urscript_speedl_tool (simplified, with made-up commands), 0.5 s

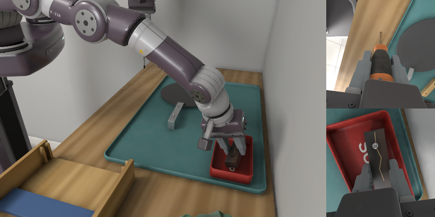R 189 410 515, 45 88 16, 84 -35 -42, 29. L -77 217 988, 0 100 0, 100 0 -9, 30. Base. Camera 456, 0 49 87, 100 0 0

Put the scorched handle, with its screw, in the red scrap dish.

right: speedl(in_tool([-0.006, -0.007, 0.018, 0.00, 0.00, 0.00]), a=5)
right: rq_move(136)
left: speedl(in_tool([0.000, 0.000, 0.000, 0.00, 0.00, 0.00]), a=5)
left: rq_move(199)
set_base([0.000, 0.000, 0.000])
